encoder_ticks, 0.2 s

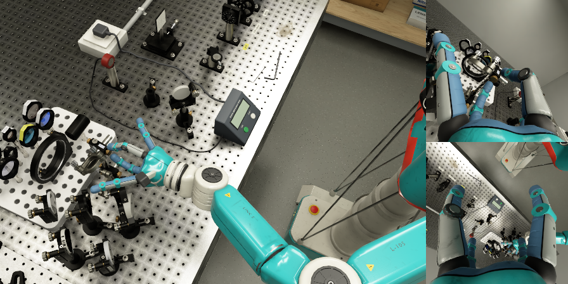R joints 139 20 -92 35 136 -115 -39, 420 -5 504, 0 0 -100, 0 100 0, 126, tips 0 -73 123, 72 0 123, 0 72 123, -72 0 123. L joints 63 69 -73 85 -19 -35 -72, 706 426 226, 100 6 -5, 6 -8 100, 25, tips 0 18 123, 90 0 114, 0 -20 125, -94 0 111. Torso joints 518. Camera 385 696 963, 18 -46 -87, -90 -43 4
3626,2272,1006,2452,3596,738,1606,126,0,-73,123,72,0,123,0,72,123,-72,0,123,2762,2830,1219,3016,1832,1653,1233,25,0,18,123,90,0,114,0,-20,125,-94,0,111,518

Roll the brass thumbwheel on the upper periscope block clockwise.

3626,2272,1006,2451,3596,738,1606,126,0,-73,123,72,0,123,0,72,123,-72,0,123,2748,2813,1229,2995,1813,1661,1253,24,0,18,123,94,0,110,0,-19,124,-96,0,108,517
